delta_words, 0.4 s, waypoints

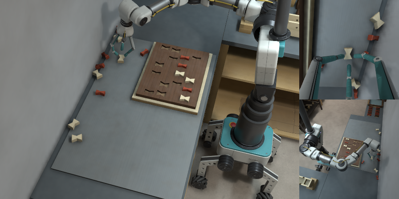R -113 1402 1456, -15 99 4, -82 -15 55, 36, tips 0 -24 200, 21 12 200, -21 12 200. Base. Camera 2259, 2 78 63, 100 -2 0

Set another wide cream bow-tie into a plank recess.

R right 1 down 25 tipaway 0 close 5t500503500i497498500m503498500 B500500500
